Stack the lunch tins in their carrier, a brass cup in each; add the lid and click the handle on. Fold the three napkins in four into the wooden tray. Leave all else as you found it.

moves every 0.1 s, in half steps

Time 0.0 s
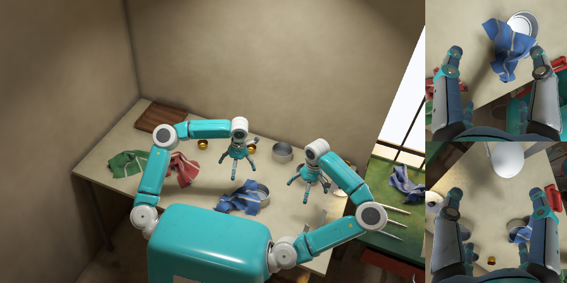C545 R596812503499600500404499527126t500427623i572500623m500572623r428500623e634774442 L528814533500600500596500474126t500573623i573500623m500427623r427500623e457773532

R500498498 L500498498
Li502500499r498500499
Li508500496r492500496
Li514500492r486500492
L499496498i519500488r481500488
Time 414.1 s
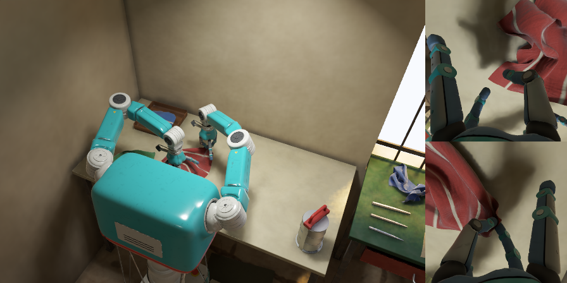C545 R496846592500600500599500517000t500493624i585500618m500505624r415500617e530779529 L462842550500600500464500593034t500524623i592500612m500476623r404500609e401780587

L506510499500498500500
L510518500
L514524501500498500500
L516528500500498500500
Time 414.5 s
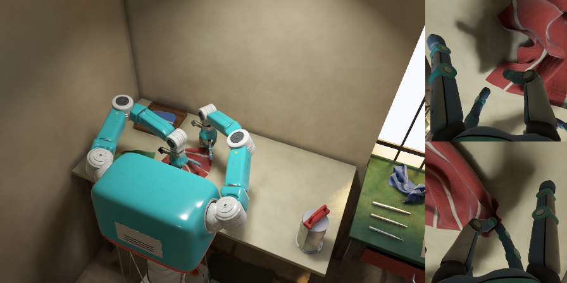C545 R496847592500600500599500517000t500493624i585500618m500505624r415500617e530779529 L465847550500600500463500593034t500524623i592500612m500476623r404500609e403783587

L518528500500498500500
L519526498500498500500
L516524500500496500500
L513518499
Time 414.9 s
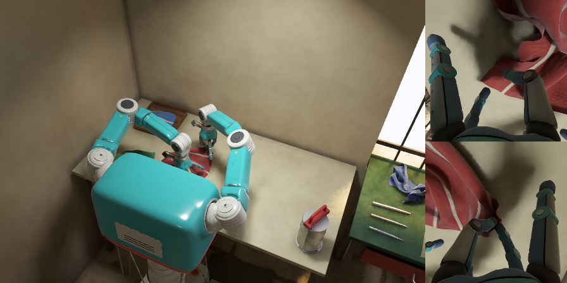C545 R496847592500600500599500517000t500493624i585500618m500505624r415500617e530779529 L468853550499600500461500592034t500524623i592500612m500476623r404500609e407787587

L506510499
L502504499
hold
hold
hold
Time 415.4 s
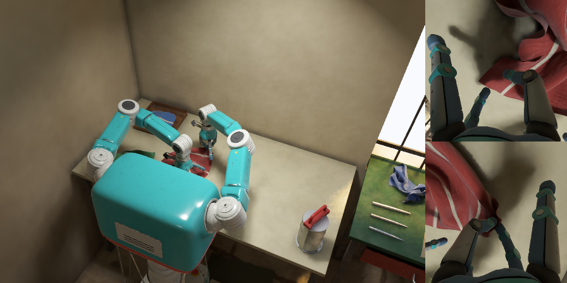C545 R496846592500600500599500517000t500493624i585500618m500505624r415500617e530779529 L469854550500600500461500592034t500524623i592500612m500476623r404500609e408789586

L500502500
L500508500
L500516498e502506500
L500522498500500498500e504508499
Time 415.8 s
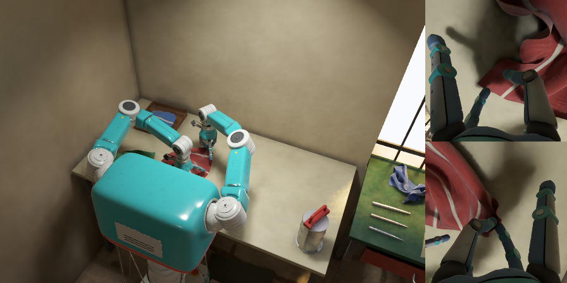C545 R496847592500600500599500517000t500493624i585500618m500505624r415500617e530779529 L469857550500600500461500592034t500524623i592500612m500476623r404500609e408790586

L500518498
L499510498
hold
hold
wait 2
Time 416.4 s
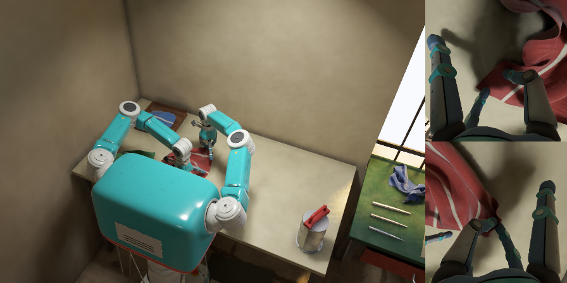C545 R496846592500600500599500517000t500493624i585500618m500505624r415500617e531779529 L469860550500600500461500592034t500524623i592500612m500476623r404500609e409791586

L500502498
L500504498
L498504500
L498502500
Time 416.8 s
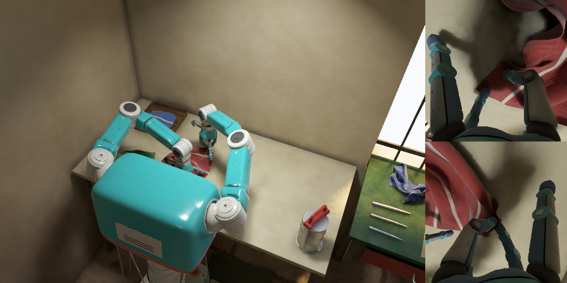C545 R496846592500600500599500517000t500493624i585500618m500505624r415500617e531779529 L469861551500600500461500592034t500524623i592500612m500476623r404500609e409792586

L499502498
L500504498
hold
L499504498
Lt500501501
Lm500500501
L499502498
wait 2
Lt500501501
hold
Lm500499501
Lt500495500m500505500
hold
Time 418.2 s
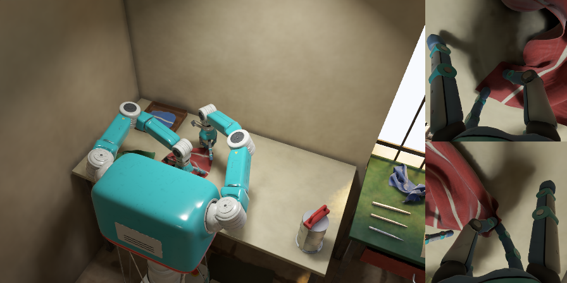C545 R495846591500600500599500517000t500493624i585500618m500505624r415500617e531779529 L469861550501600500461500592032t500523623i592500612m500477623r404500609e409792586

Lt500495500m500506500
Lt500495500m500505500
Lt500496500m500505500
Lt500496500m500505500
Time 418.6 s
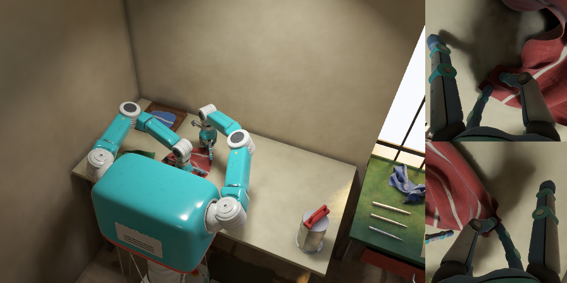C545 R496846591500600500599500517000t500493624i585500618m500505624r415500617e531779529 L469861550501600500461500592018t500515623i592500612m500484623r404500609e409792586

Lt500496500m500505500
Lt500496500m500504500
Lt500496500m500504500
Lt500497501m500504501
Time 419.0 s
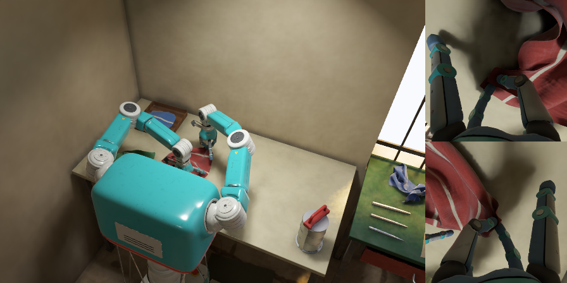C545 R496846591500600500599500517000t500493624i585500618m500505624r415500617e531779529 L469861550501600500461500592007t500510622i592500612m500490623r404500609e409792586

L498504500t500497501m500504501
Lt500497501m500504501
L498504500t500496500m500505500
Lt500495500m500500499
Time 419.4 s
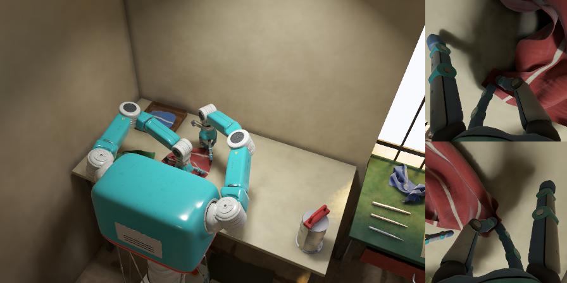C545 R496846591500600500599500517000t500493624i585500618m500505624r415500617e531779529 L470861550501600500461500592001t500507624i592500612m500493624r404500609e409792586

L498504500t500491495i503500497m500513492r501500501
Lt500483489i501500499m500525483r504500504
Lt500478483i498500502m500534473r505500504
L499502498i496500503r505500504
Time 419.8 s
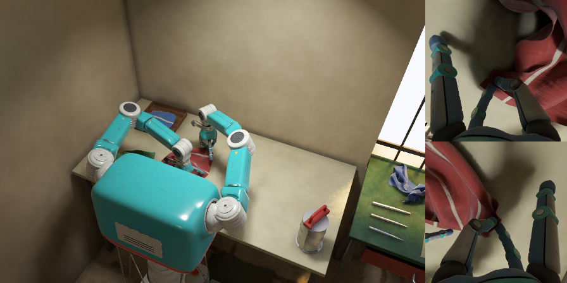C545 R496846591500600500599500517000t500493624i585500618m500505624r415500617e531779529 L469861551501600500461500592000t500505623i590500614m500494623r409500613e409792586

L499502498i496500503m500532474r505500504
Lt500479484i496500503r505500504
Li496500503r506500504
L499504498i497500502r506500504
Lr505500503
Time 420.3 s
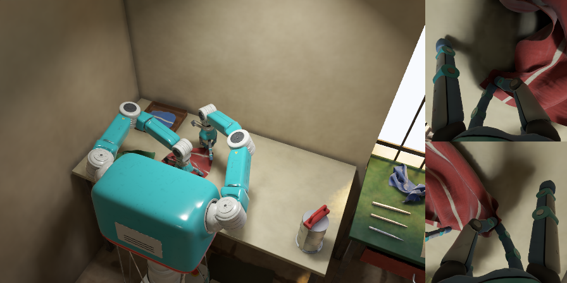C545 R495846591500600500599500517000t500493624i585500618m500505624r415500617e531779529 L469861551501600500461500592000t500505623i585500617m500494623r415500617e409792586

Lr505500503
Lr505500503
L499502498
hold
hold
